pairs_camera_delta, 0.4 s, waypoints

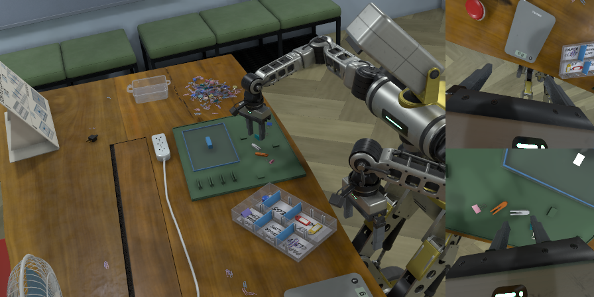R 121 -52 2093, 10 81 58, -72 -34 60, 44. L 325 186 1348, 10 81 57, -37 -50 78, 110. Base. Camera 1238, -10 -81 -57

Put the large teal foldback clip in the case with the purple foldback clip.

R: position x=+10 y=-23 z=+57 rotation rx=+1.2 ry=+11.9 rz=+8.1 | L: position x=+0 y=+0 z=+0 | base forward=+0 left=+0 turn_left=+0.0
